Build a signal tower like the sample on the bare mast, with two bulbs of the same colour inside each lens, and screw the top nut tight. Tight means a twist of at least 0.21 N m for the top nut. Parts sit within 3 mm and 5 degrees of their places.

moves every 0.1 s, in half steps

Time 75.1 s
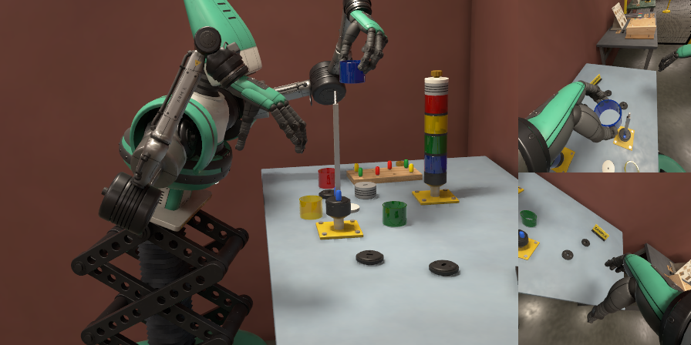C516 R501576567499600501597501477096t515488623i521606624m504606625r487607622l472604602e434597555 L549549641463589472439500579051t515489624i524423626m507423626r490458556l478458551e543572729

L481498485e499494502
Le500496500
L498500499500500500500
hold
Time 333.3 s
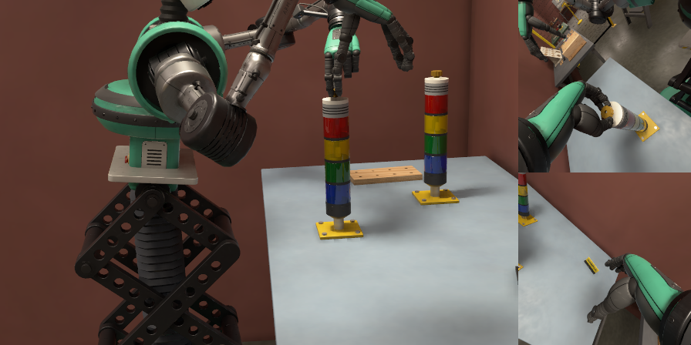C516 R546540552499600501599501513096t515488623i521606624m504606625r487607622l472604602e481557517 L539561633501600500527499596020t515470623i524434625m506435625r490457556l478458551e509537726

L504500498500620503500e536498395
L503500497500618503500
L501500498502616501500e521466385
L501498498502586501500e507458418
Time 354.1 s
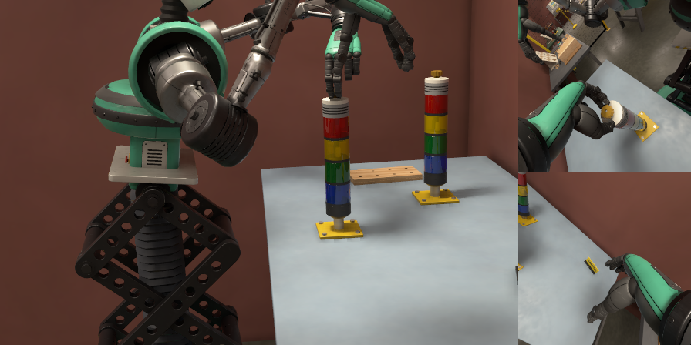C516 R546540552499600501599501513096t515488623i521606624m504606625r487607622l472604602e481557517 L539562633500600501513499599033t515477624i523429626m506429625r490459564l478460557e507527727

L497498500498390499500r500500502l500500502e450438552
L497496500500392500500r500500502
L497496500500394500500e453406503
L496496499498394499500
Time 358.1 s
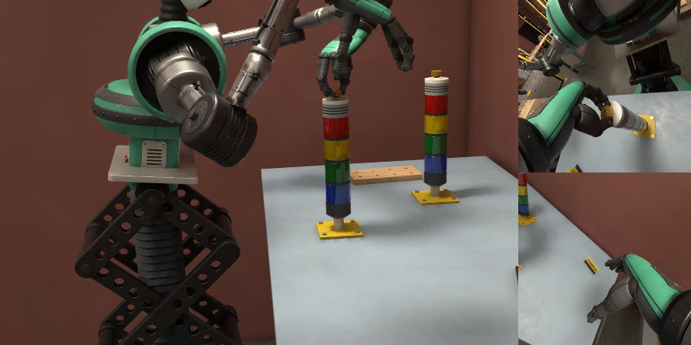C516 R546540552499600501599501513096t515488623i521606624m504606625r487607622l472604602e481557518 L539562633501600499588500547019t516469623i524435625m506435624r490457556l478458550e514532708

L500500500502564501500
hold
L499500502503506500500
hold
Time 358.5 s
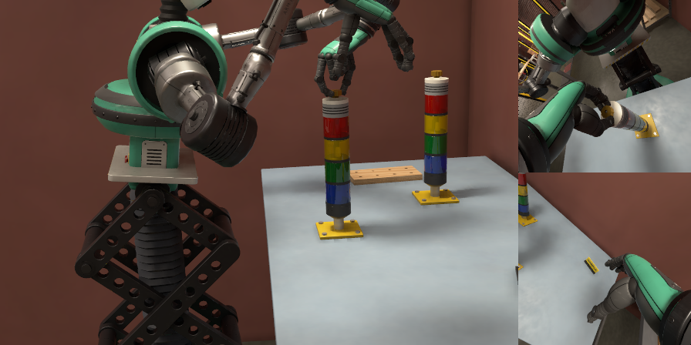C516 R546540552499600501599501513096t515488623i521606624m504606625r487607622l472604602e481557518 L539562632500600499596500529019t518469623i524435625m506436624r490457556l478458550e515532700

hold
Lt499471488m500513495
L499500502502498501500t499485495i499509497m500506498
Lt500500499i500499500m500499500e500492500
L500500503500500500500t500501500
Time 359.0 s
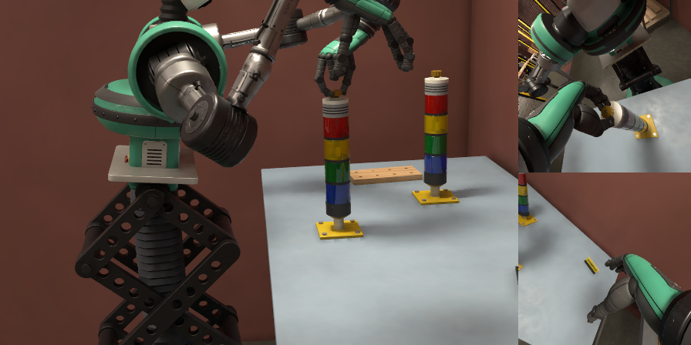C516 R546540552499600501599501513096t515488623i521606624m504606625r487607622l472604602e481557518 L539562632500600500595500530020t518470624i524434625m506436625r490457556l478458550e515532700

Lt500501500i500498500m500498500
Lt500502500i500498500m500498500
Lt500503500i500497500m500497500
Lt499506500i500496500m500495500r500501502l500500503
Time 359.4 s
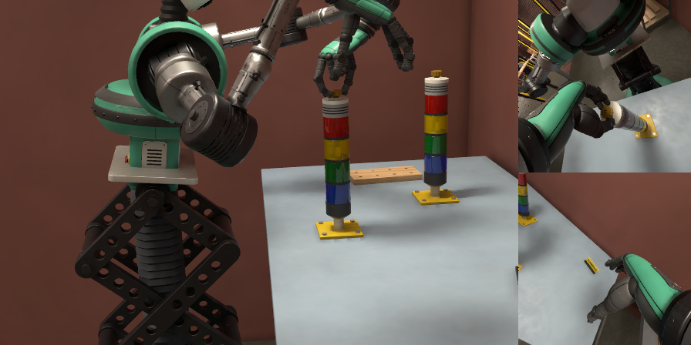C516 R546540552499600501599501513096t515488623i521606624m504606625r487607622l472604602e481557517 L539562633500600500596500530027t517473623i524430626m506431625r490457556l478458550e515531700

L500498500500496500500t498505501i500498500m501495500r500502506l500501503
L498498499500464500500m501497501r500501504l501502506
L498500499500428500500m500500501r500501503l500501503
L499500504500406500500t499500500r500502504l501502503e482498596
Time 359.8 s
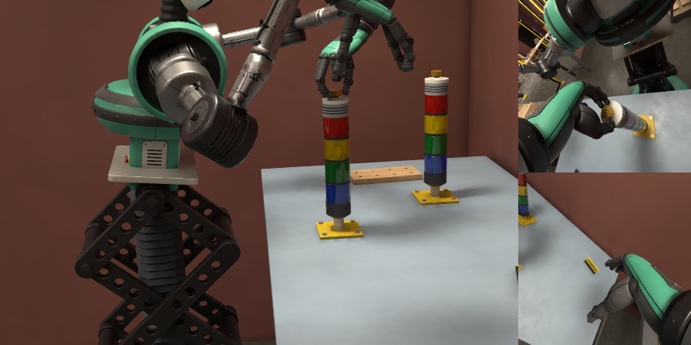C516 R546540552499600501599501513096t515488623i521606624m504606625r487607622l472604602e481557518 L539562632500600500581500558034t516478624i524429625m506428626r490459561l478460556e515532707

L499498504500400500500l501501503
L497496503499400502500
L497498500497408500500r500500502e465480582
L498498499497440500500l500500501
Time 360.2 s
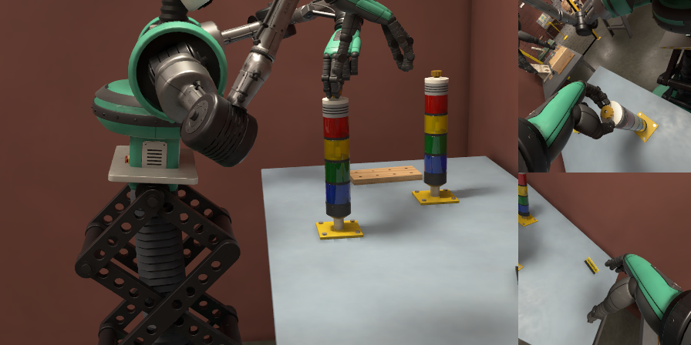C516 R546540552499600501599501513096t515488623i521606624m504606625r487607622l472604602e481557518 L539562633500600500530500596033t515477624i524429625m506429626r490461565l479461558e509529724

L500498500497474500500r500499501l500500501
Lr500499501
L500500500
hold
hold
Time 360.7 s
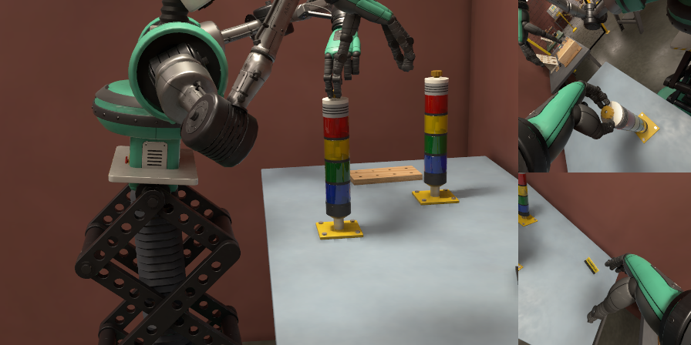C516 R546540552499600501599501513096t515488623i521606624m504606625r487607622l472604602e481557517 L539562633500600499524501597033t515477624i524429625m506429626r490460566l479461559e507528727

hold
Lt500495500i500506500m500506500
Lt500489500i500512500m500512500
Lt500496499i499503499m500503499
Lt501486496i499507498m500506497r500500498l500499498
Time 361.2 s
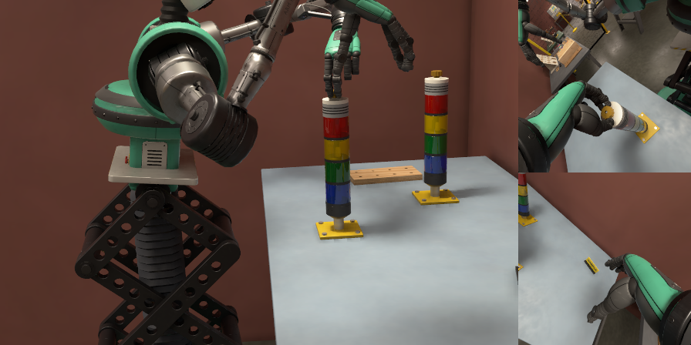C516 R546540552499600501599501513096t515488623i521606624m504606625r487607622l472604602e481557517 L539562633500600499524501597022t515472625i524434626m506435626r490460566l479461559e507528727

Lt503474490i497512495m500511494r500500497l501500497
Lt504466486i498517494m500516493
L500498500501510498500t504469487r500500497l501499497
L500498500501526498500t504471488r500500497l501500497
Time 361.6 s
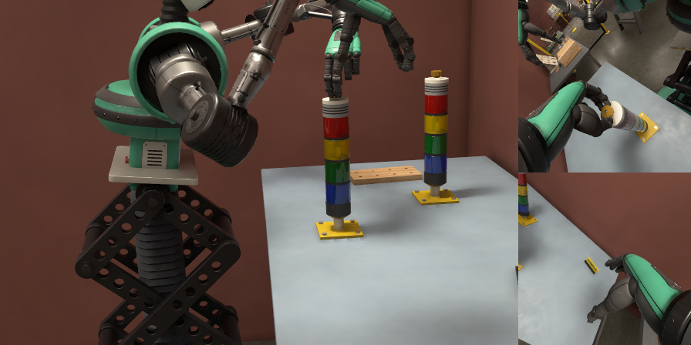C516 R546540552499600501599501513096t515488623i521606624m504606625r487607622l472604602e481557517 L539562633500600500526500596019t515469623i525434625m507436624r490460563l479461556e508528727

L497498500500538500500t503477492i497515496m499511496
L497498500500544500500t503473490i497516495m499512495r500500497l500500498
L497498500500536500500t502470487i497518494m499514494l500500498
L497500500500520500500t502468486i497519493r500499497
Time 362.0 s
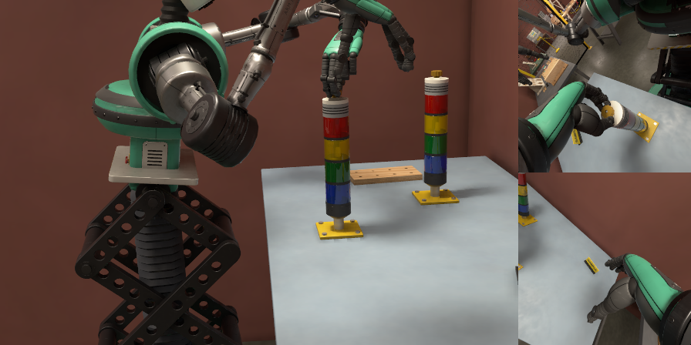C516 R546540552499600501599501513096t515488623i521606624m504606625r487607622l472604602e481557517 L539562633500600500551500586018t518469624i524434625m506437624r490460559l479460553e511531721

Lt500469486l500499498
hold
Lr499499499
hold
Lt499469486r499499499l500499499
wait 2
Lt499483494i499510497m500507497
L499498502500498500500t501500500i500501500m500501500l500501501
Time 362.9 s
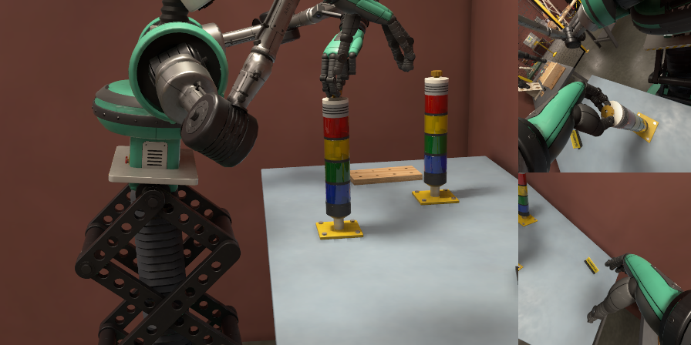C516 R546540552499600501599501513096t515488623i521606624m504606625r487607622l472604602e481557517 L539562633500600499553500585018t518469624i524434625m505437624r490458556l478459551e511531720

Lt500501500i500499500m500499500
L499500502500500500500t500501500i500498500m500498500
L499500502t499501500i500498500m500498500
Lt500502500i500497500m500498500
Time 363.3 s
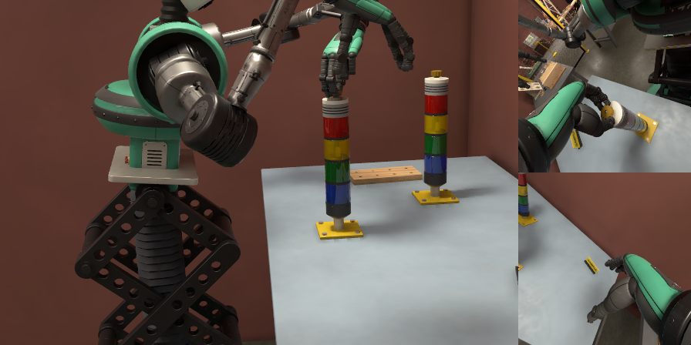C516 R546540552499600501599501513096t515488623i521606624m504606625r487607622l472604602e481557517 L539562633500600499553501585024t518472624i524431625m505434625r490458556l478460551e511531720

Lt498510500i500492500m501491500r500500503l501501502
L500496500t498511500i499492500m501487500r500501504l501501505
L500482500t498509500i499495500m501491500r501503505e499482494
L499462504t498504500r500501506
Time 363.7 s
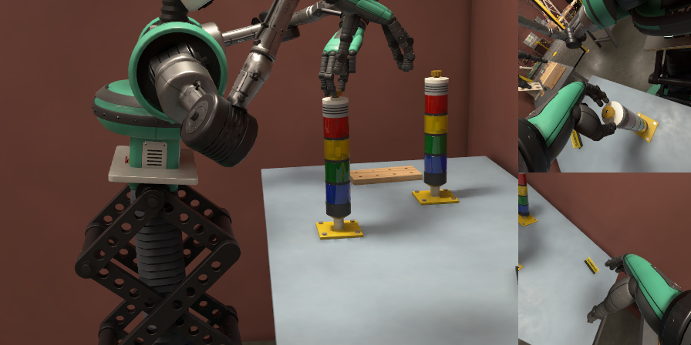C516 R546540552499600501599501513096t515488623i521606624m504606625r487607622l472604602e481557517 L539559633500600500553500585043t516482624i523424626m506423625r490460561l479461556e511530720

L495442529l500500502
L492436558m500501500r500499504l500500502
L488450588
L487472605l500500502e463496571
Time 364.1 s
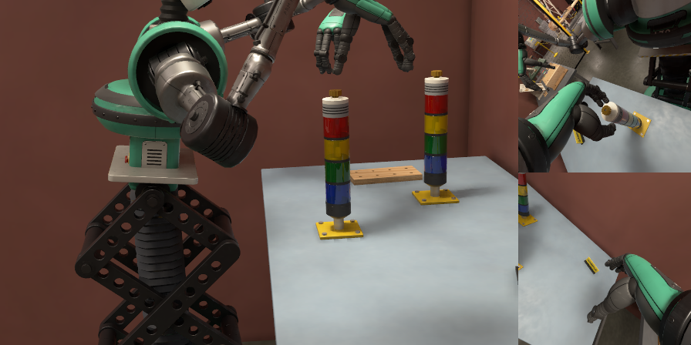C516 R546540552499600501599501513096t515488623i521606624m504606625r487607622l472604602e481557518 L537549646500600499553500585044t515483624i523424626m506424625r490460566l478461558e507527726

L488486604e459498570
L489490586502502501500l501500501
L492492558
L495498535
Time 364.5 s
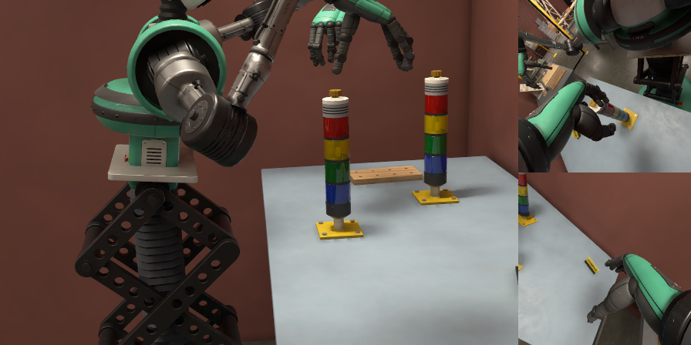C516 R546540552499600501599501513096t515488623i521606624m504606625r487607622l472604602e481557518 L535547661500600499553500585044t515483624i523424626m506424625r490460566l479461559e500527738

L497498516
hold
hold
L500498500
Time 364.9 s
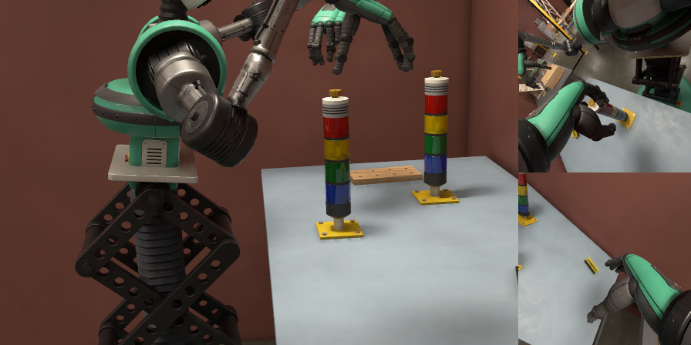C516 R546540552499600501599501513096t515488623i521606624m504606625r487607622l472604602e481557518 L535547663500600500553500585044t515483624i523424626m506424625r490460566l479461559e499528739

hold
hold
hold
hold
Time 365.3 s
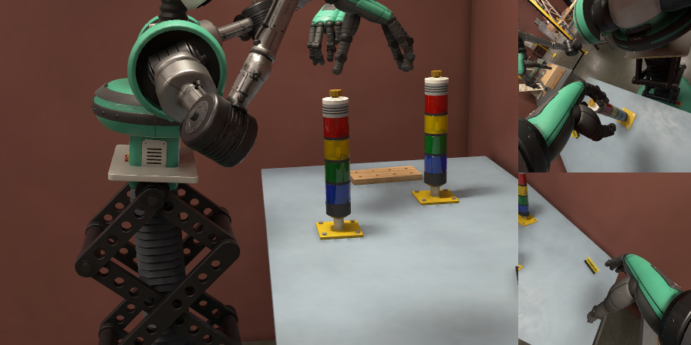C516 R546540552499600501599501513096t515488623i521606624m504606625r487607622l472604602e481557518 L535547663500600500553500585044t515483624i523424626m506424625r490460566l479461559e500527739

done
